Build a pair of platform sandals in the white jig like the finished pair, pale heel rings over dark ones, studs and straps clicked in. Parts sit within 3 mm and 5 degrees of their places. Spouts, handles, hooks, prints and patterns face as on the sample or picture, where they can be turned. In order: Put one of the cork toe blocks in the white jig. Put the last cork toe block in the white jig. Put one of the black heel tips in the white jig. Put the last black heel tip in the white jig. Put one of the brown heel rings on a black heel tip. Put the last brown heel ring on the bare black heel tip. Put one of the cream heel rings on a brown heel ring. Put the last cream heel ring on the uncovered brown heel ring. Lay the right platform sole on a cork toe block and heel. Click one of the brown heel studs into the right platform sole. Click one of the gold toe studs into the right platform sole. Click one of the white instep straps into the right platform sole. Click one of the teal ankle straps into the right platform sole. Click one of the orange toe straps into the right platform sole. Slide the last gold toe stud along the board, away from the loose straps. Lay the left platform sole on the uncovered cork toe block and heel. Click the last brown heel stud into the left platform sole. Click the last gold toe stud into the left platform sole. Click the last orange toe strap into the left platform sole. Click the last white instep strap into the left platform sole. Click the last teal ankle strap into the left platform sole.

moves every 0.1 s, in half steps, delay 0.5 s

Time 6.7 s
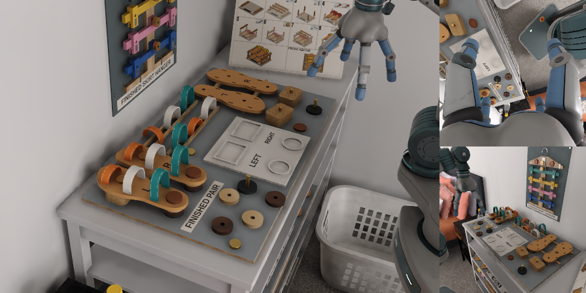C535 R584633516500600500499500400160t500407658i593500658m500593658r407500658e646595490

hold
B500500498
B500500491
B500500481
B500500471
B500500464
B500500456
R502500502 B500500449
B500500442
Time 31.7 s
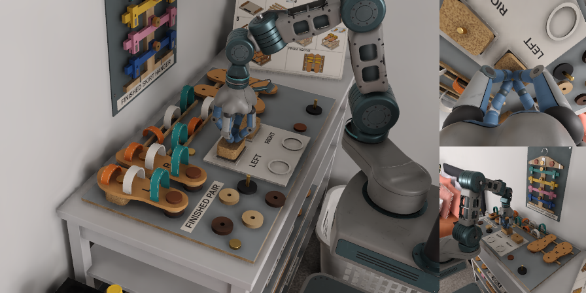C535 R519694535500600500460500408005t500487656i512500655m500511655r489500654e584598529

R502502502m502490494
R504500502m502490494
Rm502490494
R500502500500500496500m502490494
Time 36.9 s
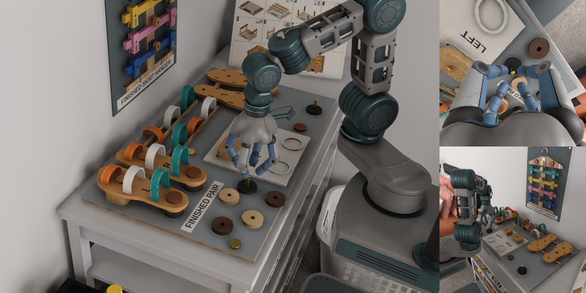C535 R529693501500600500460500408033t500474657i526500657m500526657r474500657e590595522

hold
hold
hold
Rt500512500i489500500m500489500r511500500
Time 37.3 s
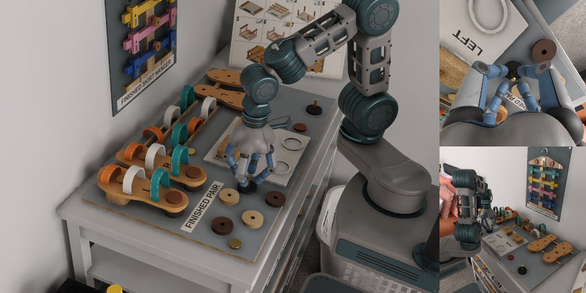C535 R529701501500600500461500408033t500474657i526500657m500526657r474500657e586596520

hold
Rt500512500i488500500m500488500r512500500
Ri495500500m500495500r505500500
Ri496500500m500496500r504500500
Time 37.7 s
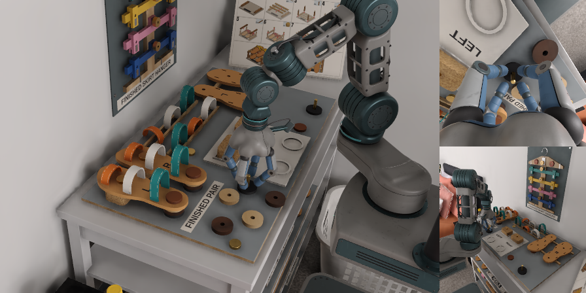C535 R529702501500600500461500408033t500474657i526500657m500526657r474500657e586596520

Rt500505497i493500496m500493496r507500496
Rt500508495i488500493m500488493r511500493
Rt500506496i491500495m500491495r508500495
Ri493500496m500492496r506500497
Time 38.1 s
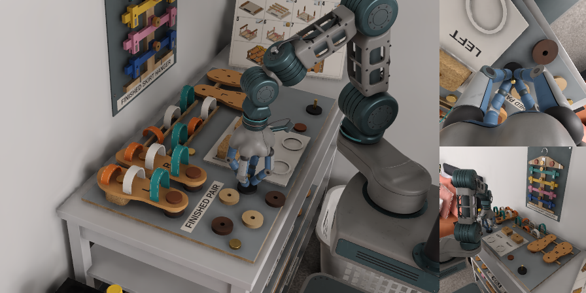C535 R529702501500600500461500408009t500487658i515500657m500515657r485500658e586596520

Rt500506497i491500495m500490495r508500496
Ri489500494m500489494r509500495
Rt500507497m500488494r510500495
hold
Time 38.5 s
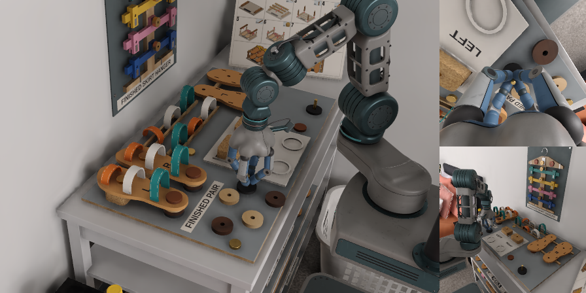C535 R529702501500600500461500408005t500489657i512500656m500513657r488500656e586596520

Rt500507496
Rm500489494r509500495
Rt500506497i490500495r509500496
hold
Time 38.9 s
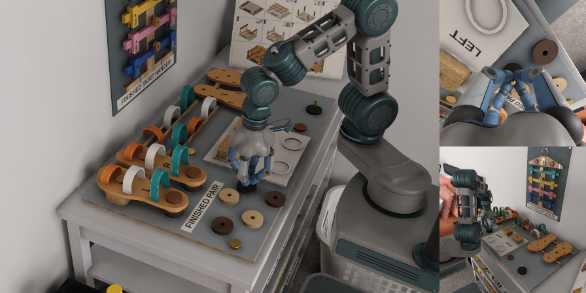C535 R529702501500600500461500408005t500489656i512500656m500513656r488500656e586596520

R500498500
R500488500
R502478504
R509466515m500490495r508500496
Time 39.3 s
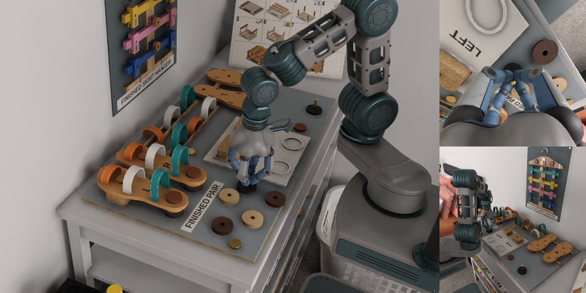C535 R529702501500600500461500408005t500489656i512500656m500513657r488500656e586596520

R520458531
R539462554i491500495
R555472575t500506497r507500496
R561478586
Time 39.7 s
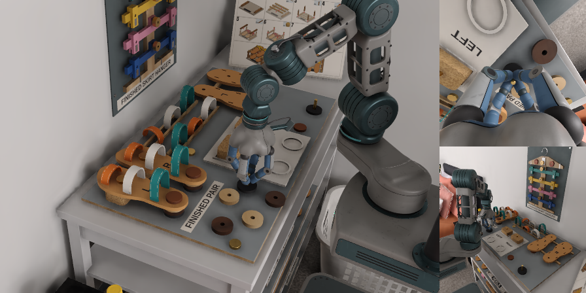C535 R530699501500600500461500408005t500489657i513500656m500513657r488500656e587596521

R563482588
R565486588i489500494m500489493r509500495
R565488588i491500495m500490494r507500496
R563486588t500507496i489500494m500488494r509500495
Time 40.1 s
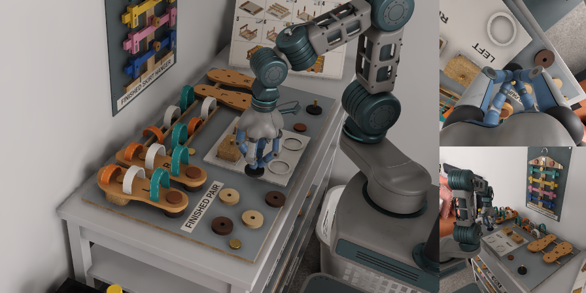C535 R535692509500600500461500408005t500489657i513500656m500513657r488500656e596594525

R561488586t500508496i487500493m500486493r511500494
R553498575t500510494i485500491m500484491r513500492
R542512558r514500492
R524520535t500510495r513500493
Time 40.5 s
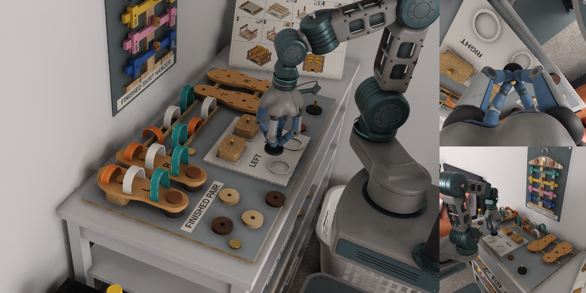C535 R551688531500600500461500408005t500489657i512500656m500513656r488500656e617594529

R511520515t500508496i487500493m501485492r511500494
R502512504i488500494m501487493r510500495
Rt500507496i489500494m501488493r509500495
R500502500m501488493
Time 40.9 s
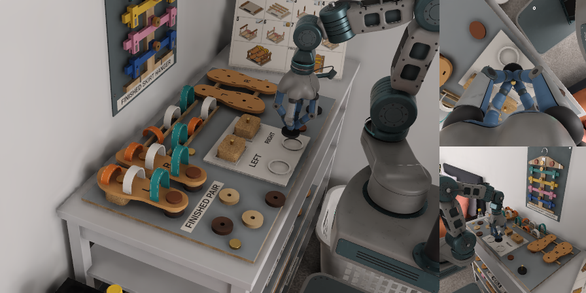C535 R561687545500600500461500408004t500489656i512500656m500513656r489500656e625594528

hold
R500500500t500507497m501488494
Rm501488493
Rm501488493
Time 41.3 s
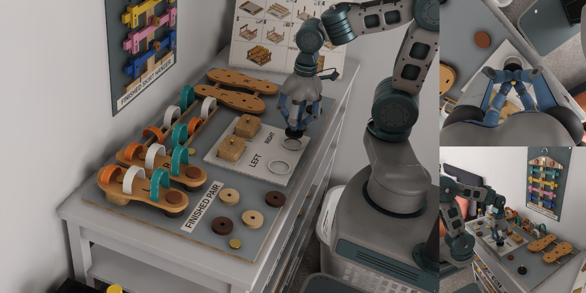C535 R564691549500600500461500408004t500489656i512500656m500513656r488500656e626594528

hold
Rm501488494r508500496
Rt500506497i490500495m501489494
R500502500
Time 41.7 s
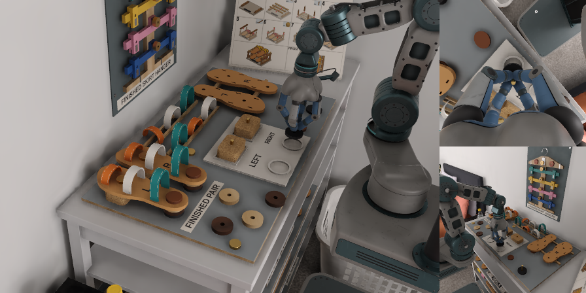C535 R564691549500600500461500408005t500489657i512500656m500513656r488500656e625594528

R500512500m501489494r507500496
R502524502m501489495
R502528502i491500495m501489495
R502526502m501489495r507500497
R500520500
R500516500
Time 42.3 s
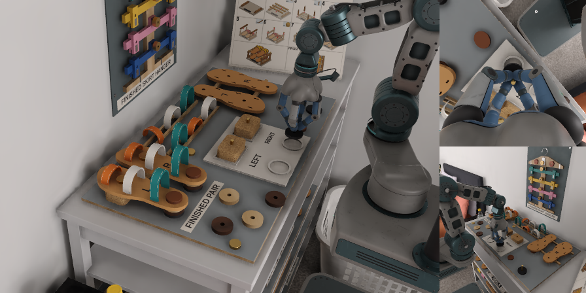C535 R564691549500600500461500408005t500489657i512500656m500513656r488500656e625594528

R500512500
R500512500t500505497m501490494
Ri492500496m501490495r506500497
Ri491500496m501489494
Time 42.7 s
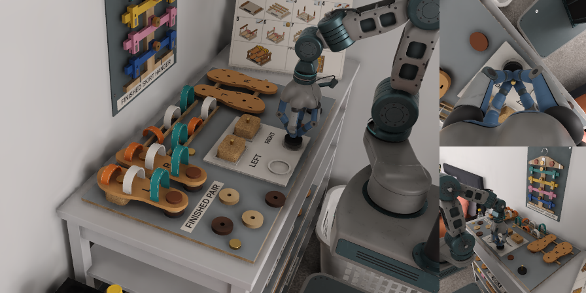C535 R564697549500600500461500408005t500489657i512500656m500513657r488500656e623594529

Rm501490494
Rt500506497i490500495m501489494r507500496
R500500500m501489494
Rm501489494
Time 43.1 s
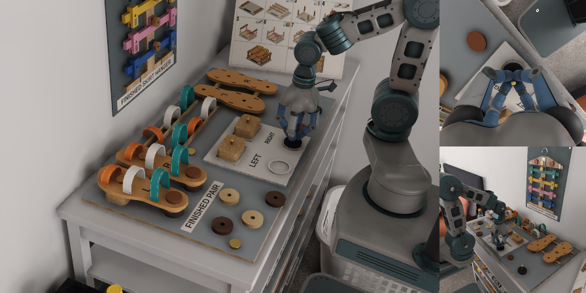C535 R564700549500600500461500408005t500489657i512500656m500513657r488500656e621594530

Rt500495499i504500500m500504500r496500500
hold
Rt500495499i504500500m500504500r496500500
Rt500494499i504500500m500504500r496500500
Rt500492501i504500500m500504500r496500500
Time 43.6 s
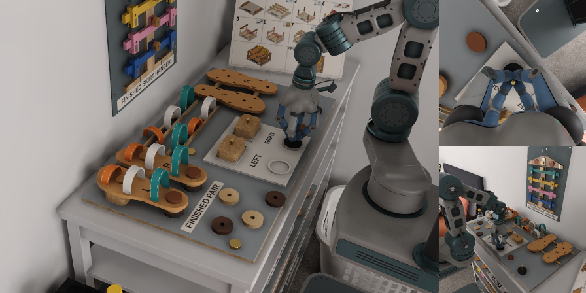C535 R564700549500600500461500408005t500489657i512500657m500513656r488500656e621594530

Rt500492502i504500500m500504500r496500500
Ri504500500m500505500r495500500
Ri505500501m500505501r495500501
Rt500499501i506500501m500505501r494500501
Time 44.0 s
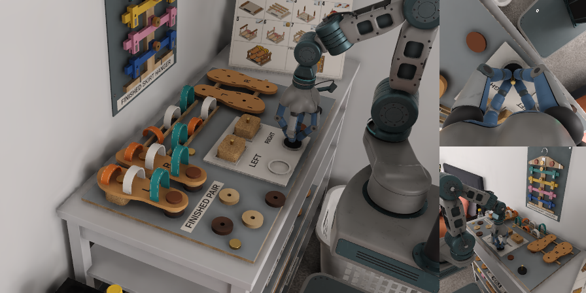C535 R564700549500600500461500408014t500483655i516500656m500517656r484500656e621594530

hold
Rt500499500
hold
hold
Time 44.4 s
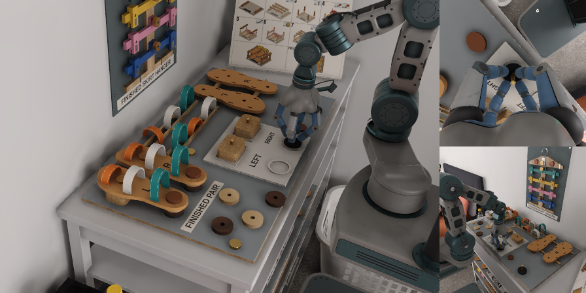C535 R564700549500600500461500408028t500475657i521500657m500522656r479500656e621594530

R500482500
R502460502
R507436514e538502496
R514424533
R530440564
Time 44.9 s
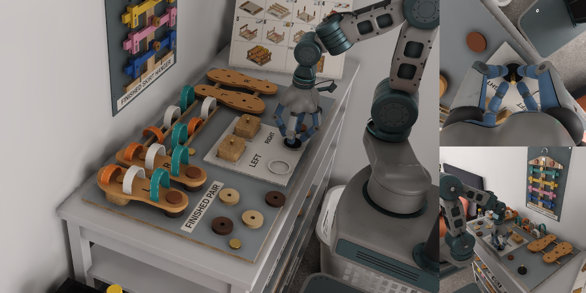C535 R564700549500600500461500408033t500474657i526500657m500526657r474500657e621594530

R542466592
R549490607
R551504611
R549512611
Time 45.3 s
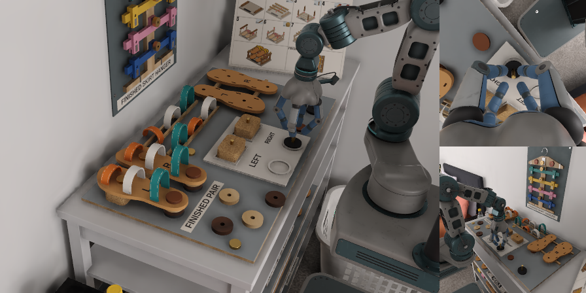C535 R565692550500600501461500408033t500474657i526500658m500526657r474500657e626594529

R549516609
R546522601
R539526588
R526532561
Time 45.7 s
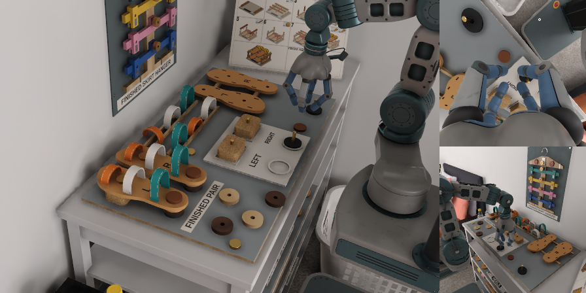C535 R573683567500600500461500408033t500474657i526500658m500526657r474500657e629594529

R514534531
R505522510
hold
hold
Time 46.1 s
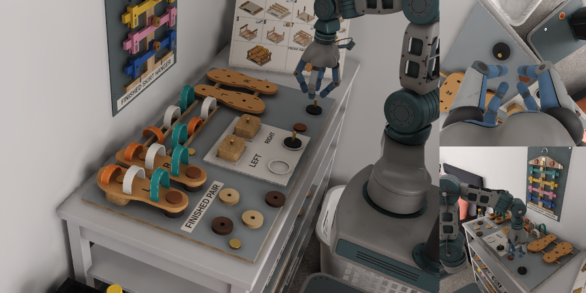C535 R584687592500600499461499408033t500474657i526500658m500526657r474500657e624596540

hold
hold
hold
hold
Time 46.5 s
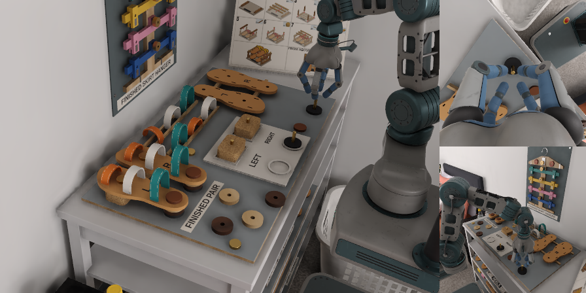C535 R587693599500600500461500408033t500473657i526500658m500526657r474500657e623597544

R500512500
R500526500
R500534500498502500500
R500536500
R500528500500500500500
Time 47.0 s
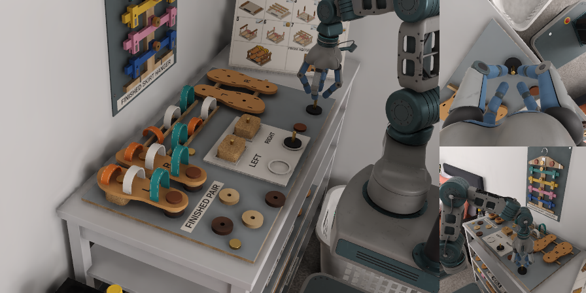C535 R587692598500600500461500408033t500473657i526500658m500526657r474500657e623597544

R500520498
hold
hold
R500500500
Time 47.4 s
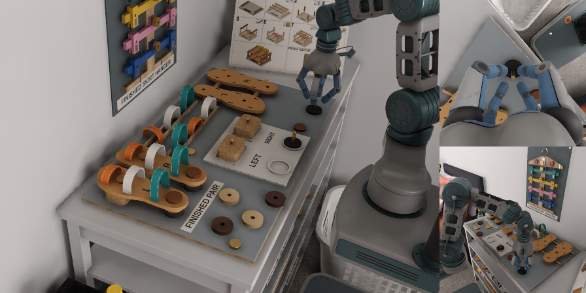C535 R587698599500600499460499408033t500473657i526500658m500526657r474500657e622598545

hold
Rt500505500i494500500m500494500r505500500
Rt500511500i488500500m500488500r511500500
Rt500512500i488500500m500488500r512500500
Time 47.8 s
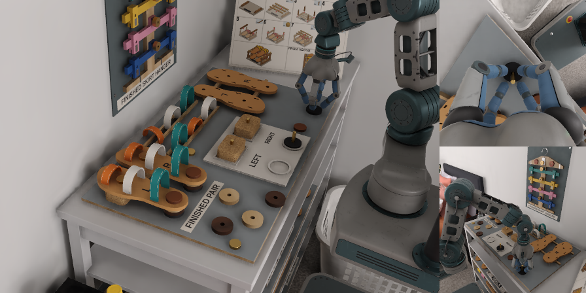C535 R587702598500600500460500408033t500473657i526500658m500526657r474500657e620598547

Rt500504499i497500499m500497499r503500499
Rt500505498i492500497m500492497r508500497
Rt500504500i496500500m500497500r504500500
Rt500504498i493500497m500493497r506500497
R500498500t500507495i487500492m500487492r512500493
R500490500t500512492i480500487m500480487r519500488
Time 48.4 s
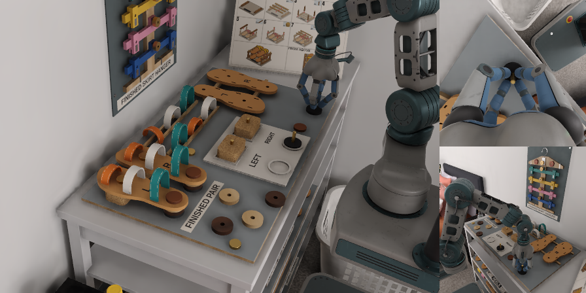C535 R587702598500600500460500408014t500483657i517500658m500517658r482500657e620598547

R498476498t500511494m500482489
R493460484i482500489
R484448469
R472450440
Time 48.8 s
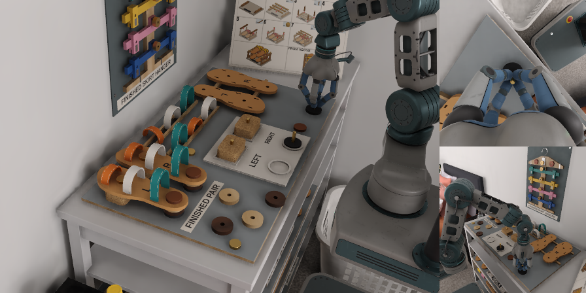C535 R587701598500600500460500408007t500487657i513500657m500513657r487500657e620598547

R463458416
R456470400e523490453
R454482395
R453488393
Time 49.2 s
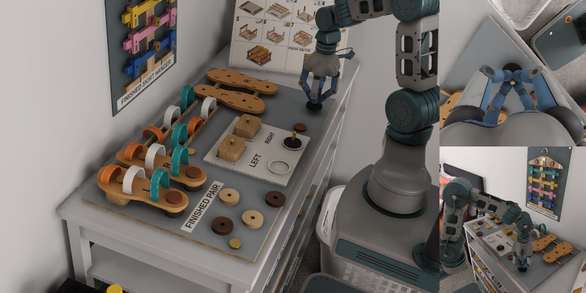C535 R586697597500600500460500408004t500488655i511500656m500511655r488500655e622597544

R449490393
R451490393
R454490395
R451490393
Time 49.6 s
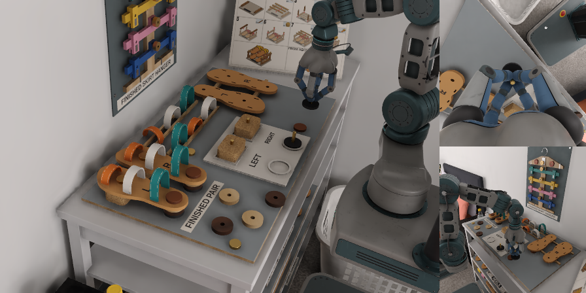C535 R579688581500600500460500408004t500488655i511500656m500511655r488500655e626594534

R451492393
R451494393
R454500397
R461518412
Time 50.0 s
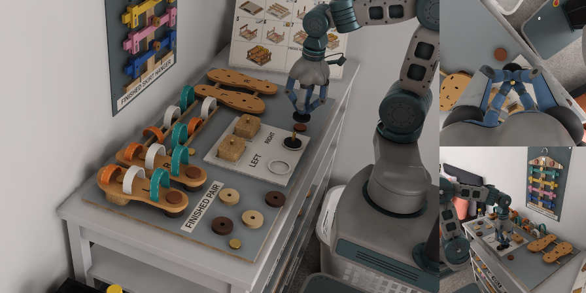C535 R568685556500600501460501408004t500488655i511500656m500511655r488500655e629594528

R470534432
R482536461
R493528484
R500516496
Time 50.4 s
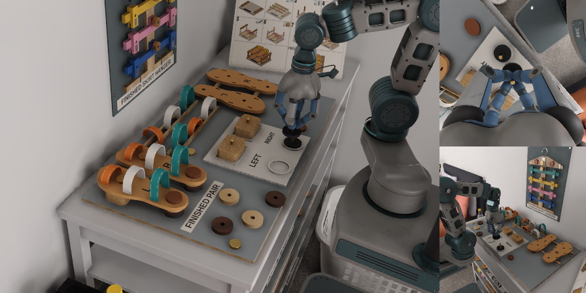C535 R559683536500600501460501408004t500488655i511500656m500511655r488500655e626594529

hold
hold
hold
hold
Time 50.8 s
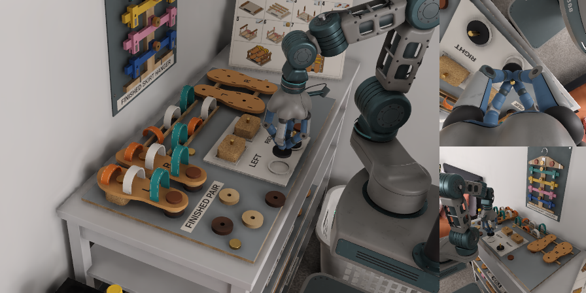C535 R552690521501600500460500408004t500488655i511500656m500511655r488500655e616594530

hold
hold
R500512500
R500524500
R500528500
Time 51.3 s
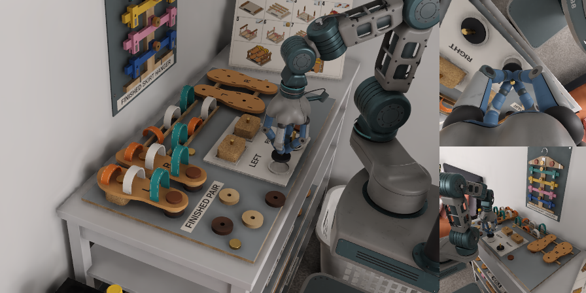C535 R552691521500600500460500408004t500488655i511500656m500511655r488500655e616594530

R500526498
R500522498
R500516500
R500514500
R500512500
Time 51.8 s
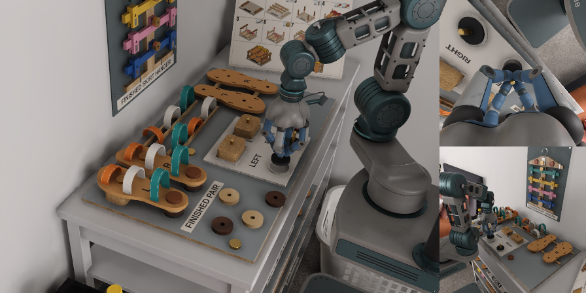C535 R552694521500600500460500408004t500488655i511500656m500511655r488500655e615594530

R500508500
hold
hold
Rt500495499i504500500m500504500r496500500
